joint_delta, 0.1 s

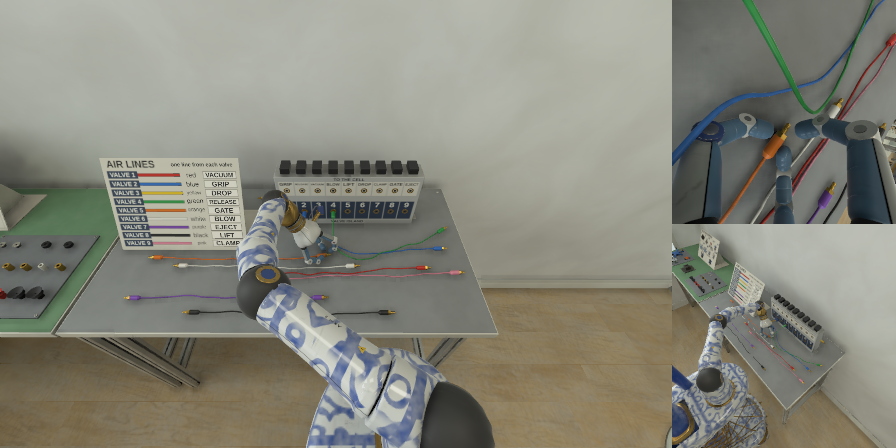R joints -61 84 -69 63 41 81 165, 550 181 864, -7 -55 -84, -91 -32 28, 27, tips 0 -21 133, 19 11 133, -19 10 133. Torso joints 572. Base. Head 0 48. Camera 19 151 1595, 67 0 -74, 0 -100 0

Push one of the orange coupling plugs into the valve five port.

R496497500503500500501501t500500499i500500500m500500500 E500500
